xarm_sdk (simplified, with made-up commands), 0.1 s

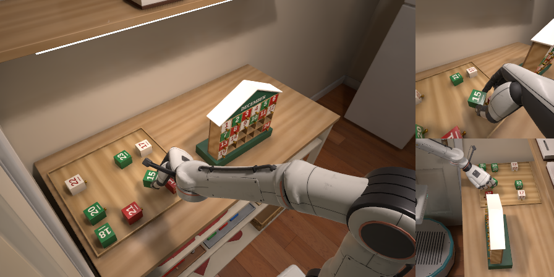R 624 117 95, 39 35 -85, 67 -74 0, 21, tips 22 36 176, 22 95 178, 9 62 94, -14 58 84, -30 58 76. Base. Camera 89 345 852, 55 -44 -71, -58 -81 6
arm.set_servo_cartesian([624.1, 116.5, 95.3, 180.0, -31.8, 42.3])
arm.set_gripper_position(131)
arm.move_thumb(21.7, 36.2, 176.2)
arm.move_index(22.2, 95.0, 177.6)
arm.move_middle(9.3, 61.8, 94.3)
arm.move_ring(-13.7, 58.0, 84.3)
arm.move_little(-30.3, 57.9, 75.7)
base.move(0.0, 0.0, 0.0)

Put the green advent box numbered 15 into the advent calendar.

arm.set_servo_cartesian([603.8, 71.8, 113.7, 180.4, -31.7, 36.1])
arm.set_gripper_position(38)
arm.move_thumb(23.8, 61.2, 169.3)
arm.move_index(24.9, 70.9, 169.9)
arm.move_middle(9.3, 61.7, 91.0)
arm.move_ring(-14.7, 58.9, 80.9)
arm.move_little(-30.3, 58.8, 73.2)
base.move(0.0, -0.1, 0.0)
